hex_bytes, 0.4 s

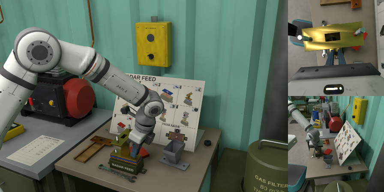R -60 533 763, -30 94 16, 47 0 88, 12. Camera 612, -2 38 93, 100 5 0

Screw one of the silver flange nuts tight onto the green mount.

7FA7FD7FE7D1800883FFF
